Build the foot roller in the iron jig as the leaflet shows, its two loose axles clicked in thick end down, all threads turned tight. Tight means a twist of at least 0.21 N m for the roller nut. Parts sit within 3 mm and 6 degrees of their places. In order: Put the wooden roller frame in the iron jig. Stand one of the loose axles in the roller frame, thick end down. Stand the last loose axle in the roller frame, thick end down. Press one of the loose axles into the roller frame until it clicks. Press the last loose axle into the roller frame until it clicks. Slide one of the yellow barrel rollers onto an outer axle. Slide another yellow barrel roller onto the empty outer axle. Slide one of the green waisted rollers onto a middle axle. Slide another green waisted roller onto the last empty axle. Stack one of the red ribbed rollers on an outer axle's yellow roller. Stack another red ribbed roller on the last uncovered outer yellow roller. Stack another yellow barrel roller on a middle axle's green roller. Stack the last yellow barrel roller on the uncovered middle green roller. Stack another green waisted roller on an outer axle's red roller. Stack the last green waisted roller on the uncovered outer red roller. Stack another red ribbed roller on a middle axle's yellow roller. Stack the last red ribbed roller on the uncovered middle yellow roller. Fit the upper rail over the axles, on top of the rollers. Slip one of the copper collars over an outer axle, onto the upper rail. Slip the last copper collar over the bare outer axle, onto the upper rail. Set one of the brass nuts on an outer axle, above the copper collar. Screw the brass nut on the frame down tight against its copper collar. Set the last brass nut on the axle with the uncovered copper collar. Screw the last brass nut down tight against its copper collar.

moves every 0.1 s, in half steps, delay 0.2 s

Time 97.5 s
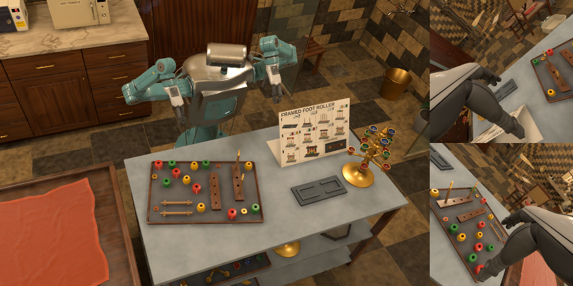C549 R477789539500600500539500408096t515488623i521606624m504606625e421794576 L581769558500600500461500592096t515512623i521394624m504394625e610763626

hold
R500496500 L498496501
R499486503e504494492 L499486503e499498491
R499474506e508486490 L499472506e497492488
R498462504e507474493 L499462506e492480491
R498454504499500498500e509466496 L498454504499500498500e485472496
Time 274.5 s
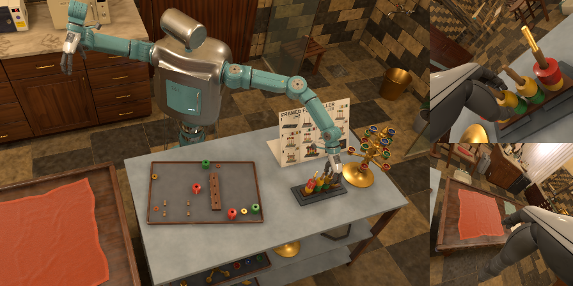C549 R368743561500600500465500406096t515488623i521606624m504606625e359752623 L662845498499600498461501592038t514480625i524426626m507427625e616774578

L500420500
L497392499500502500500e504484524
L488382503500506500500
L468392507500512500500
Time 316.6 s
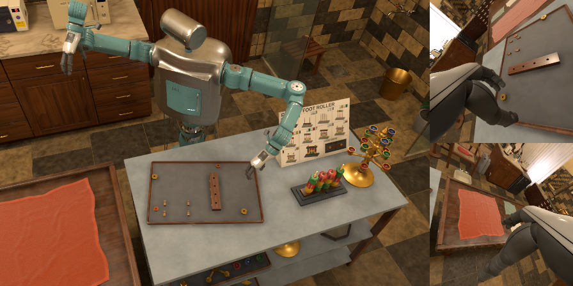C549 R368743561500600500465500406096t515488623i521606624m504606625e359753622 L562834491500600500583500555060t515491624i524416625m507415625e612776564

L386560492500546500500e442500409
L390558490498544501500e430508410
L398560491498540501500
L430554496498528501500
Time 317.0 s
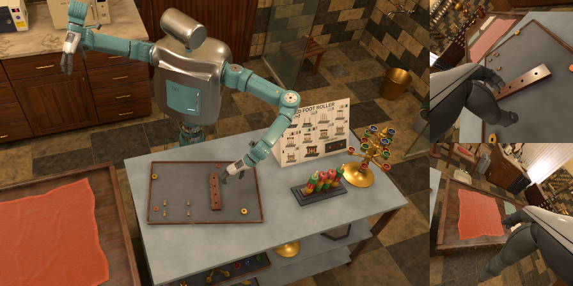C549 R368743561500600500465500406096t515488623i521606624m504606625e359753622 L538846489500600500597500524060t515491624i524416625m507415625e599777545

L466546499500514500500
L490526499
L497508499
L500500500498500501500
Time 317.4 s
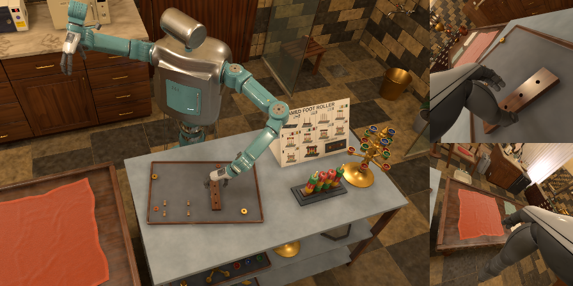C549 R368743560500600500465500406096t515488623i521606624m504606625e359752623 L525857488500600500600500507060t515490624i524416625m507415625e591782537

hold
hold
L500514500t500497500i500503500m499503500
L498528501t500492500i500509500m499509500
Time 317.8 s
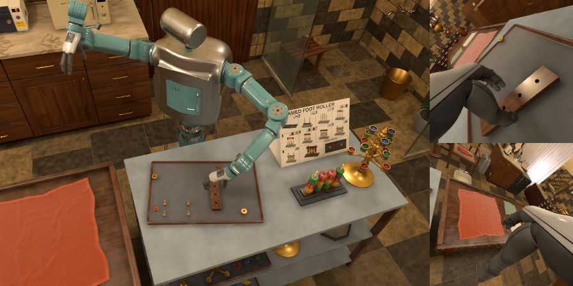C549 R368743561500600500465500406096t515488623i521606624m504606625e359752623 L525858488500600500600500507060t515490624i524416625m507415625e591782537

L497536499t500488500i500513500m500512500
L497534499t500489500i500511500m500512500
L500520500t500496499i499502500m500502499
L500506500t501485497i499506499m500506498
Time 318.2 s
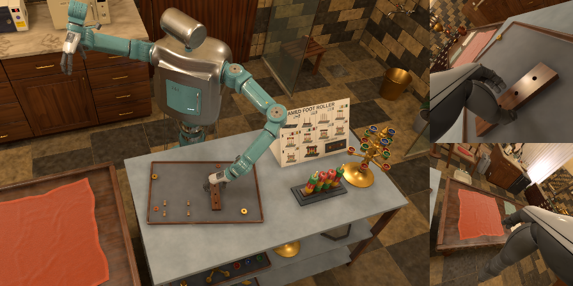C549 R368743561500600500465500406096t515488623i521606624m504606625e359752623 L524863488500600500600500507042t515482625i524426625m506424625e589785536

Lt502469491i498513497m499512495
Lt504462487i498519495m499517494
Lm499517494
Lt504462485i498523494m500521493
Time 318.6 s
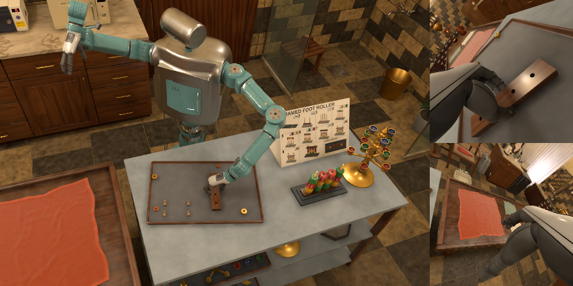C549 R368743561500600500465500406096t515488623i521606624m504606625e359752623 L524865488500600500600500507036t515477624i524427625m506427625e589785536

hold
Lt503465487i498522494m499520494
Lt503468489i498519495m499517494
Lt502472491i498515496m499514495
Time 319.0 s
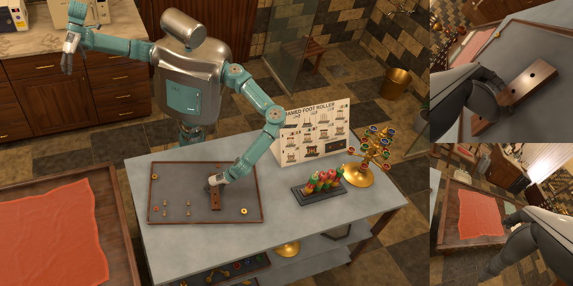C549 R368743561500600500465500406096t515488623i521606624m504606625e359752623 L524865488500600500600500507036t515478624i524428625m507427625e589785536

L500498500t502479495i498512498m500511497
L503482501t501483496i499510498m499509498
L509462499500496500500t501485497i499509498m499508498
L535440496500486500500t501486497i499508498m499507498
L565428493500474500500t502484497m500508498e548462540
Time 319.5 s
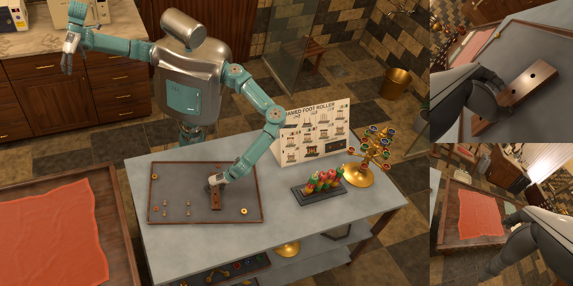C549 R368743560500600500465500406096t515488623i521606624m504606625e359752623 L525863488500600500600500507037t515479624i524428626m507427625e591784537

L587426490500466500500t502479495i499511498m500510497
L598430488501462502500t503474493i499513497m500512496
L602434487501460502500t502472492i498514497m499513496
L602434487500460500500
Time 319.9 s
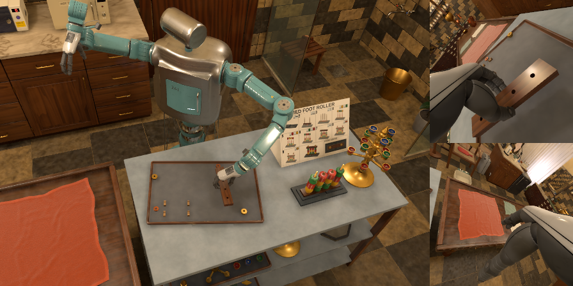C549 R368743561500600500465500406096t515488623i521606624m504606625e359752623 L539848486500600499596500527037t515480624i524428625m507428625e602777548

L603434489502460499500t502473492m499512496
L603436489502460499500
L604438490500458500500t502474493
L606442494500458500500e521506549
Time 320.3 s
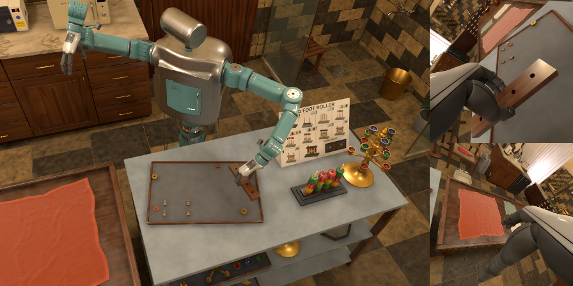C549 R368743561500600500465500406096t515488623i521606624m504606625e359752623 L562834484499600500584501554036t515479624i523428625m506428625e610775561

L610448499500458500500e517508544
L611454500501456497500t502476494i499513497m500511497e515508540
L614460505501454497500t502477494i499512497e514506539
L616468511500454500500t502478494m500510497e512506535
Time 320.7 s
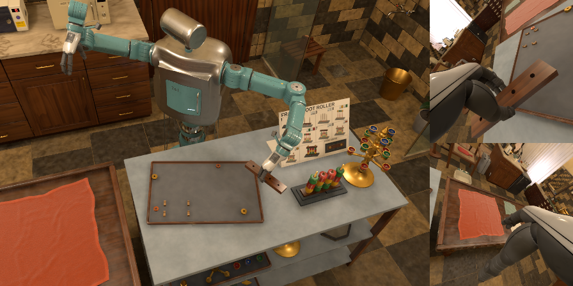C549 R368743560500600500465500406096t515488623i521606624m504606625e359753622 L585822483499600500563501578036t515479624i523428625m506428625e614776571

L618476515500452500500e510506537
L619482519500452500500t502479495e508506533
L619490524499452498500t502477494
L618496529501452497500
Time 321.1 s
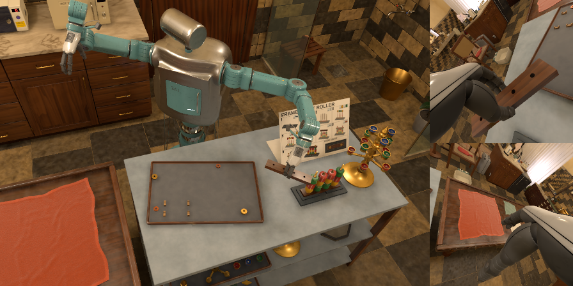C549 R368743561500600500465500406096t515488623i521606624m504606625e359753622 L610815485499600500532500595036t515479624i524428625m506428625e617778579

L618498529502452499500
L617498530500454500500
L615500529500454500500
L608502529501456497500
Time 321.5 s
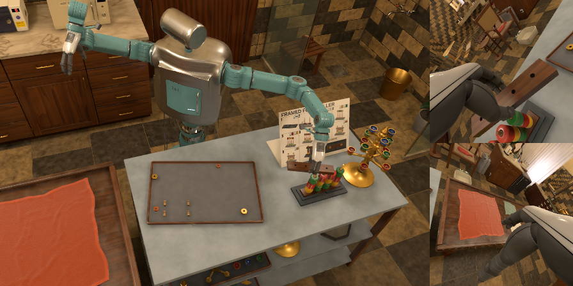C549 R368743561500600500465500406096t515488623i521606624m504606625e359753622 L636814491499600500496500600036t515479624i524428625m506428625e617777583

L578508520501468497500
L546514510499482498500
L521510503499492498500
hold
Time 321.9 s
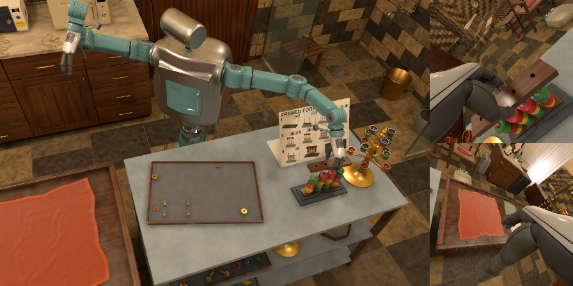C549 R368743561500600500465500406096t515488623i521606624m504606625e359753622 L656816497499600500469500595036t515479624i524428625m506428625e617777583

hold
hold
hold
hold
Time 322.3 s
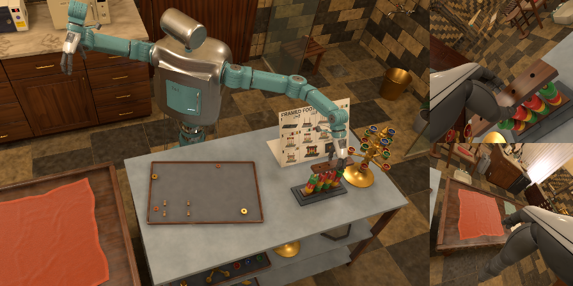C549 R368743561500600500465500406096t515488623i521606624m504606625e359753622 L657817497500600500467500594036t515479624i524428625m506428625e617777583

L498500501
hold
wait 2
L495508496502498499500e501508497
L491516494502498496500
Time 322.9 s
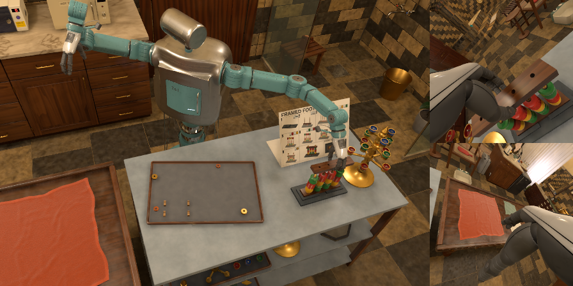C549 R368743561500600500465500406096t515488623i521606624m504606625e359753622 L657817497500600500467500595036t515479624i524428625m506428625e617777583

L491522494
L497526499
L500530500
L500536500
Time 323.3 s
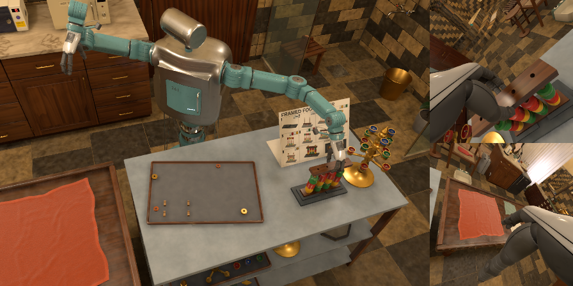C549 R368743560500600500465500406096t515488623i521606624m504606625e359752623 L656821496502600501466500594036t515479624i524428625m506428625e617778583

L500534500
L500526500
L500514500
Lt502476494i499513497m499511497
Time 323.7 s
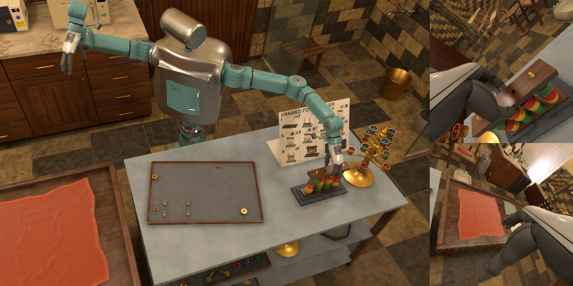C549 R368743560500600500465500406096t515488623i521606624m504606625e359752623 L656828496502600501466500594036t515479624i524428625m506428625e617779583

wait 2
Lt501488498i500506499m500506499
L500500500t500499500i499500500m501500500
Lt500501500i500499500m500499500
L500500500t500501500i500498500m500498500
L500498500t500501500i500498500m500498500
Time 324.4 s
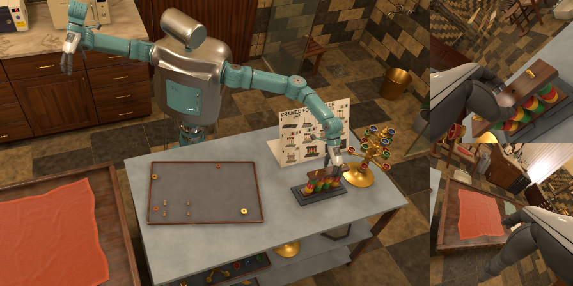C549 R368743561500600500465500406096t515488623i521606624m504606625e359752623 L656828496502600501466500594040t515481625i524427625m506426626e617779583

L500492500t500502500i500497500m500497500
L500476500t500508500i500493500m500493500
L500456500t500507500
L500426500t500505500
L500404500t500501500
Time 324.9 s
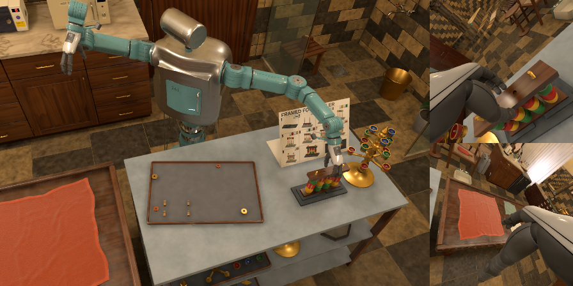C549 R368743561500600500465500406096t515488623i521606624m504606625e359752623 L656823496502600501466500594052t515487625i524420626m506420626e617778583

L500416500
L500444500
L500472500
hold
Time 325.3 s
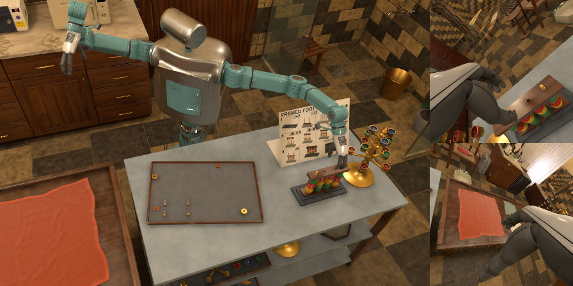C549 R368743561500600500465500406096t515488623i521606624m504606625e359752623 L656808496502600500467500594055t515488625i524419625m506418626e617775581

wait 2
Li499499500m500501499
Lt500506501i498493501m499511495
Lt500514501i495484501m499530479
Lt500521499i494482500m500535460
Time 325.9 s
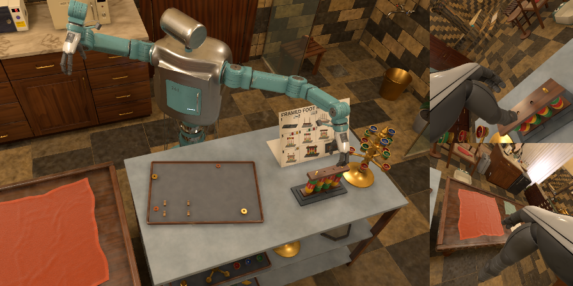C549 R368743561500600500465500406096t515488623i521606624m504606625e359752623 L656805496502600501467500594054t515488625i523418626m506419625e617775581

Lt501519497i494483497m500526456
Lm501511473
Lm501503490
Li499498499m500500495
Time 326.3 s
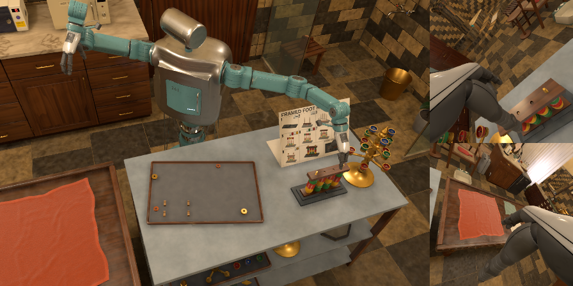C549 R368743561500600500465500406096t515488623i521606624m504606625e359752623 L656805496502600501467500594067t515509624i517398625m506456583e617775581

hold
hold
Lm500500499
L496500498t500490502i500510502
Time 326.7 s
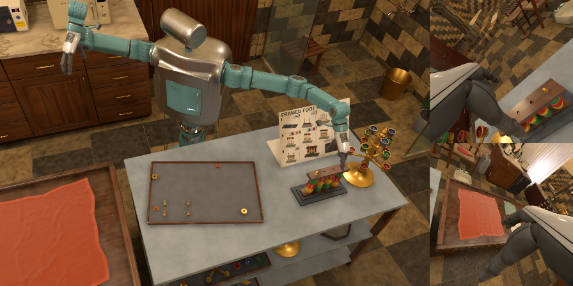C549 R368743561500600500465500406096t515488623i521606624m504606625e359752623 L656805496502600501466500594072t516512623i516394624m506456575e617775581

L479504494500502500500t500485502i500515502
L457512493t500484499i500517496
L425522488500504500500t499487493i499513491e504512524
L397528482500508500500t499488487i500512484e503514522
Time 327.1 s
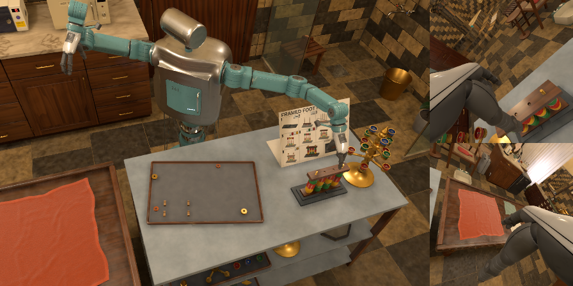C549 R368743560500600500465500406096t515488623i521606624m504606625e359752623 L652807495502600501467500594052t516499624i516409625m506457575e617775582

L382530478499508503500t500489484i501511486
L380532479501508502500t501490488i502510491
L381534481501508502500i501503497
L380534479499510503500i500504500
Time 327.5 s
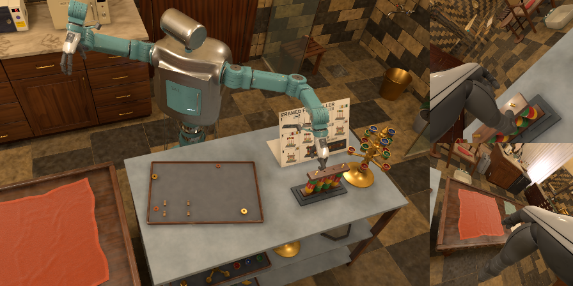C549 R368743561500600500465500406096t515488623i521606624m504606625e359753622 L628813491502600501472500596030t516485609i516424608m506457575e618777585

L380532479499510503500t501495499i500503500
L380532479500508500500t500497499i500504499m500500499
L380532479500508500500t501489497i502510496m500500497
L380532479499508503500t500499500i500501500m501500500
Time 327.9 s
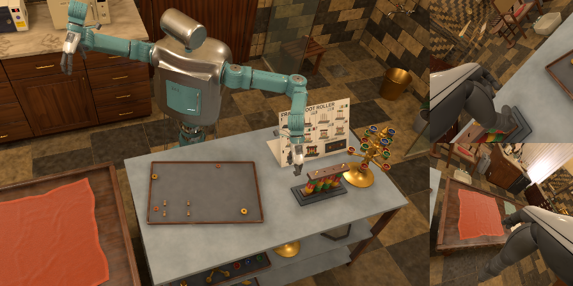C549 R368743561500600500465500406096t515488623i521606624m504606625e359753622 L602820487502600500479500598022t517479606i517428608m506457574e617776580

L380532479499508503500t500495499i501506498m500500499
L382532478500508500500t500503502i499495502m500500502
L382532478500508500500t500502501
L380532479501508502500m500500501
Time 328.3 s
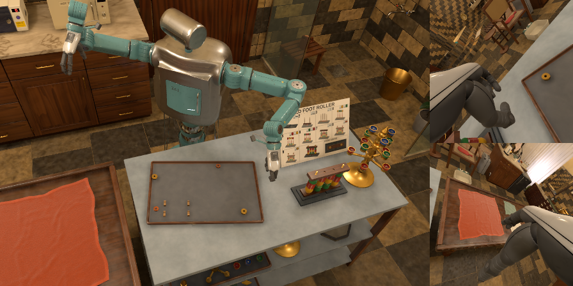C549 R368743561500600500465500406096t515488623i521606624m504606625e359753622 L573828482501600500485500599016t517475606i517432606m506457574e613775567

L381532481499508503500e456502419
L381532481498508501500e444500417
L382530478498508501500e438500419
L380534479500508500500
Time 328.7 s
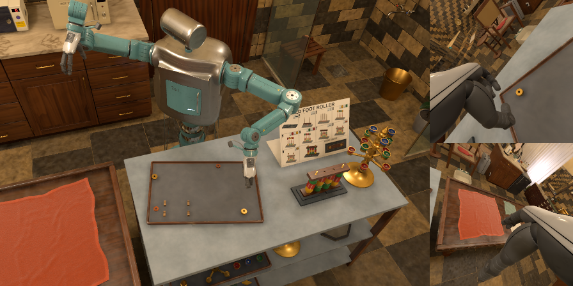C549 R368743561500600500465500406096t515488623i521606624m504606625e359752623 L550834478501600500490500600020t517477606i517429607m506457574e603776550

L382532478500508500500
L382532478500508500500
L381532481498508501500
L381532481498508501500e406516445
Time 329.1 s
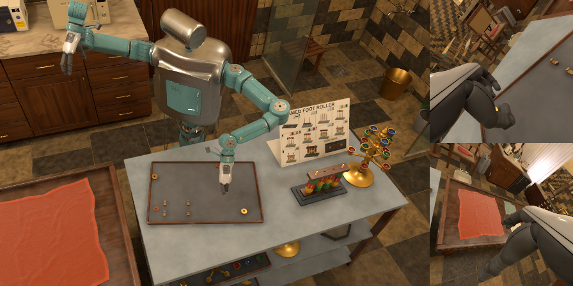C549 R368743561500600500465500406096t515488623i521606624m504606625e359752622 L525841473501600500496500600020t517477606i517429607m506457574e587778533

L380532479498508501500e401516453
L380530479498510501500e394518460
L380532479501510502500
L383532480501508502500
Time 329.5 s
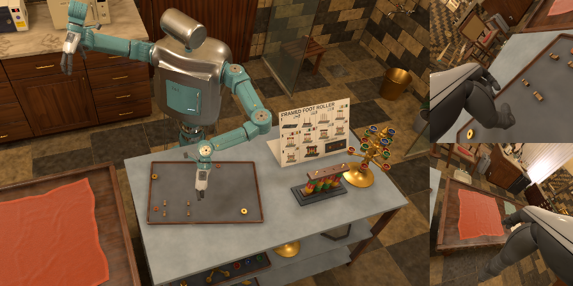C549 R368743560500600500465500406096t515488623i521606624m504606625e359753622 L499848469501600500502500600020t517477606i517429607m506457574e565782523

L381532481498508501500
L383534480498508501500
L385534479498508501500e371524512
L396534481498508501500
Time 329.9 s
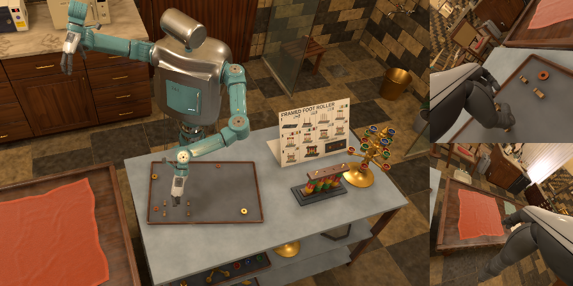C549 R368743561500600500465500406096t515488623i521606624m504606625e359752622 L473855464500600501508499600020t517477606i517429607m506457574e540789520

L429536487
L467538493
L492524496
hold
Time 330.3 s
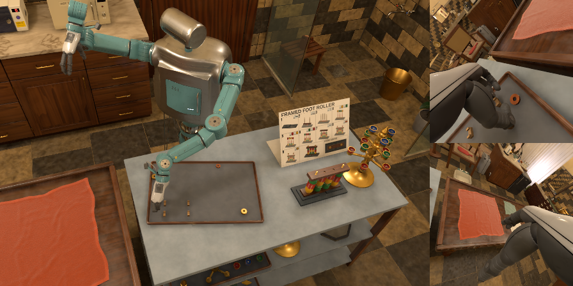C549 R368743561500600500465500406096t515488623i521606624m504606625e359752623 L457864462500600500512500599020t517477606i517429607m506457574e519794525

hold
hold
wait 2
L501500497
hold
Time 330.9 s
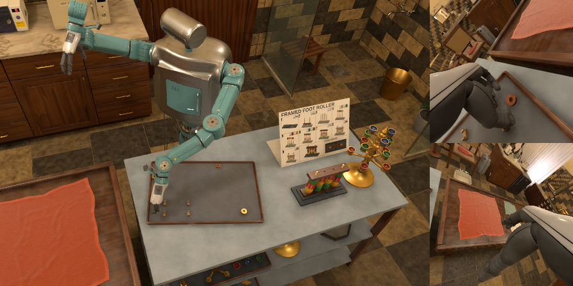C549 R368743561500600500465500406096t515488623i521606624m504606625e359752623 L457864462500600500512500599020t517477606i517429607m506457574e519795526

hold
hold
L498516501
L498530501
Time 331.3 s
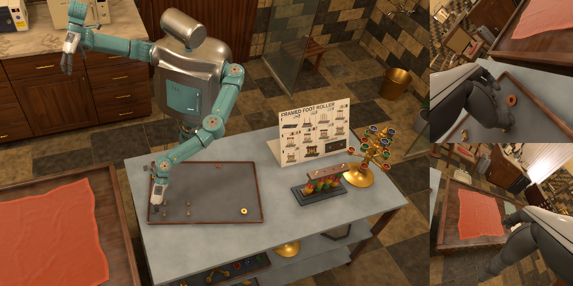C549 R368743561500600500465500406096t515488623i521606624m504606625e359752623 L457864461500600500512500599020t517477606i517429607m506457574e519795526

L497534502
L496530501
L498520501
hold
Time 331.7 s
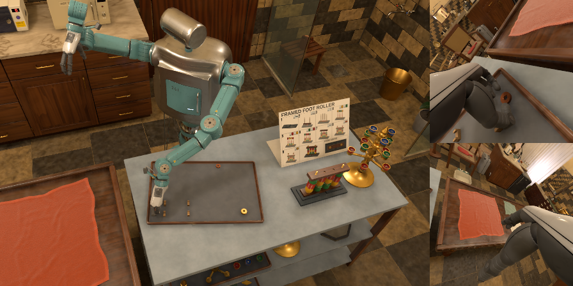C549 R368743561500600500465500406096t515488623i521606624m504606625e359752623 L457871462500600500512500599020t517477606i517429607m506457574e515798528

L500504500
hold
hold
Lt500497500i500502501
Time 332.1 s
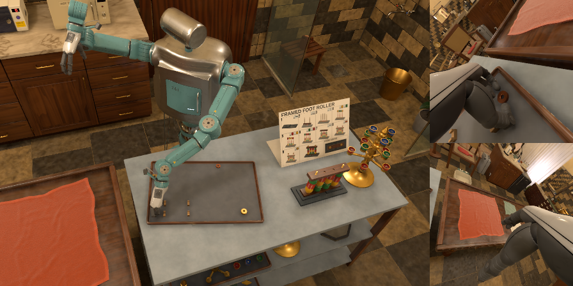C549 R368743561500600500465500406096t515488623i521606624m504606625e359752623 L457871462499600500512500599020t517477606i517429607m506457574e514799529

Lt501495500i501504501
hold
Li500505500
Lt500498500i500505500
hold
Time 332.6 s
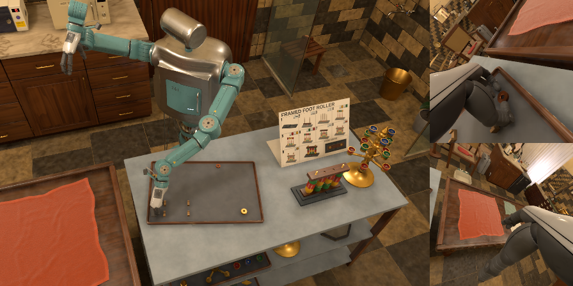C549 R368743561500600500465500406096t515488623i521606624m504606625e359752623 L456871461499600500512500599014t517473606i518433607m506457574e514799529

Lt500498500i500504500
Lt500497500i500500501
Lt500500499i500501500
Lt501497499i501504499m500500497
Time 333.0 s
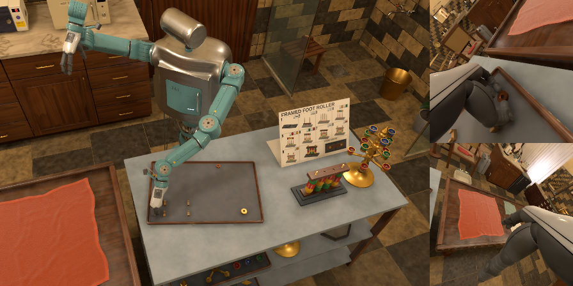C549 R368743561500600500465500406096t515488623i521606624m504606625e359752623 L456871462499600500512500599010t517472606i518436607m506457574e514799529

L500502500t501495498i501506498
L501496502i501506498m500500497
L501488502t500493498i501507498m500500497
L500480500m500500497
L500476500i501508497m500500497
L502468499m500500497
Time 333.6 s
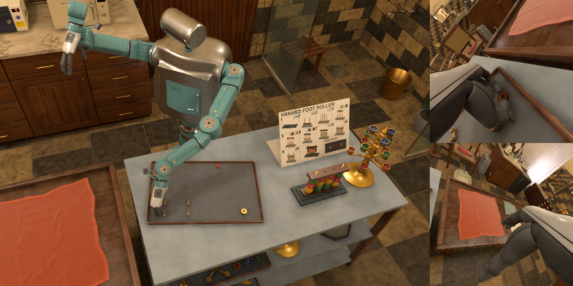C549 R368743561500600500465500406096t515488623i521606624m504606625e359752623 L457870462500600500512500599009t518471606i518437608m506457570e516798528

L512460499
L545454506m500500497e574464467
L585454513
L613464518m500500497
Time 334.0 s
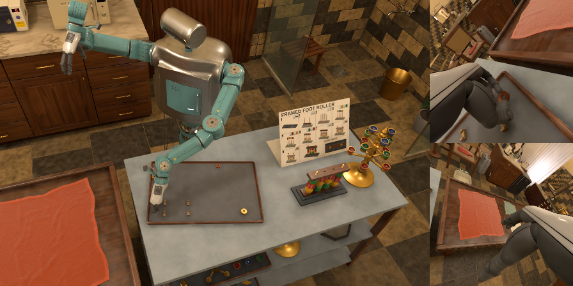C549 R368743561500600500465500406096t515488623i521606624m504606625e359753623 L458862462499600500512500599009t517471607i518437608m506457567e524793523

L619470519
L622474520e628472504
L622474520m500499499e623470514
L624474520e619474526
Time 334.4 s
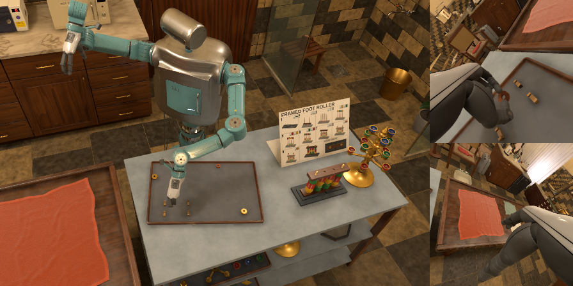C549 R368743561500600500465500406096t515488623i521606624m504606625e359753622 L485854466499600499512501599009t517471607i518437608m506457564e553786521

L623474519e614478537
L623474519e607478544
L622476520
L620474518
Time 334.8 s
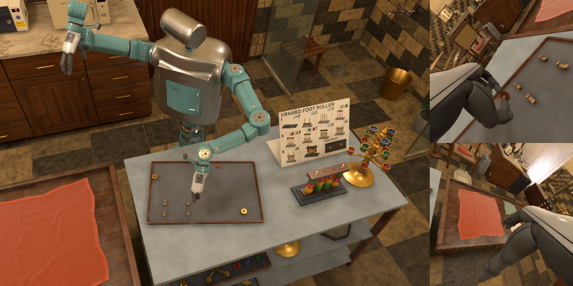C549 R368743561500600500465500406096t515488623i521606624m504606625e359752623 L508849470499600499512501599009t517471607i518437608m506456563e578781528

L622474517
L623474519
L622474520
L620474518
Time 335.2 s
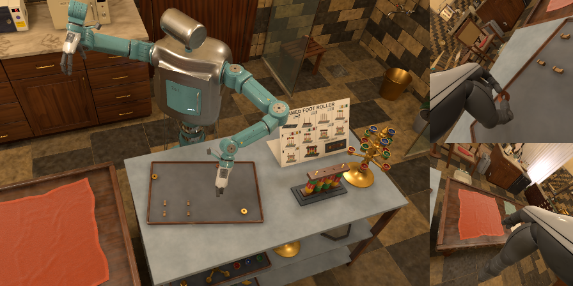C549 R368743561500600500465500406096t515488623i521606624m504606625e359753623 L534843474499600500512500599009t517471607i518437608m506456563e598778543

L620474518
L620474518
L620474518
L620474518
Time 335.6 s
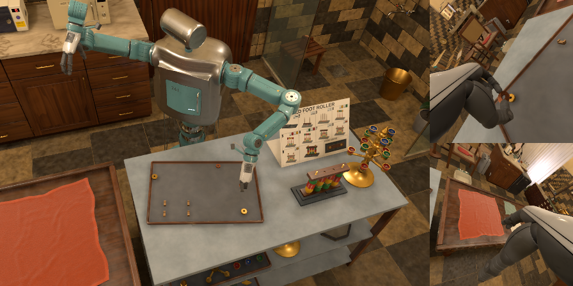C549 R368743561500600500465500406096t515488623i521606624m504606625e359753622 L560837478499600500512500599009t517471607i518437608m506456563e610776560

L620474518e526500564
L620476518e520504559
L619476519e513506549
L622474520
